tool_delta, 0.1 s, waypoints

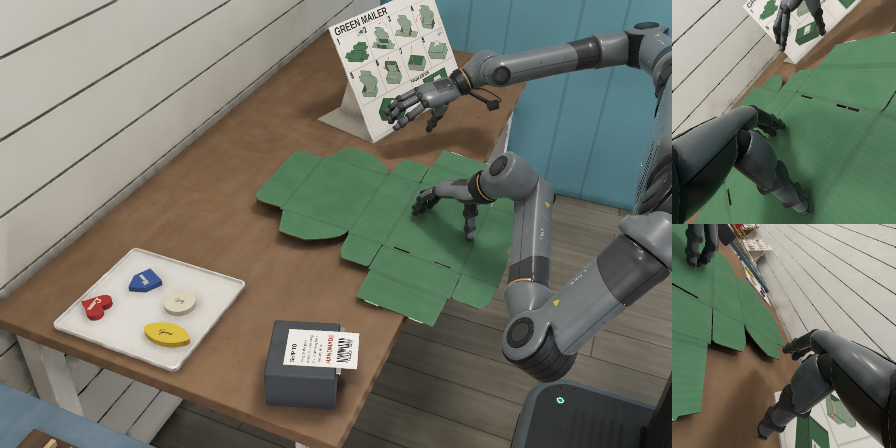R 190 828 1508, -51 86 10, -77 -40 -50, 96, tips 17 -13 122, 29 106 123, 6 107 124, -18 107 121. L 240 884 1195, -14 99 7, 70 15 -70, 96, tips 17 13 122, 29 -106 123, 6 -107 125, -18 -107 121. Base. Camera 1682, 0 60 80, 100 -1 0

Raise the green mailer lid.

R478507508485497479500t500500500i500500500m500499501r500500500 L501504500523491500500t500500500i500500500 B500500500
